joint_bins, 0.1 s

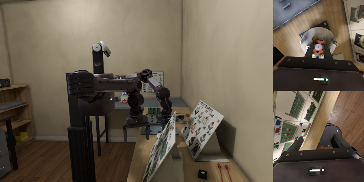R joints 137 71 -133 137 -82 11 -143, 334 -280 164, 0 0 -100, -92 -40 0, 110. L joints 102 8 -118 82 -65 15 43, 508 17 72, 0 0 -100, 86 -51 0, 33. Torso joints 691. Base. Camera 430 -1086 545, -11 98 -15, 99 11 -3

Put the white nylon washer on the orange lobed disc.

128 128 128 128 128 128 128 255 131 129 130 131 125 129 129 76 128 128 128 128
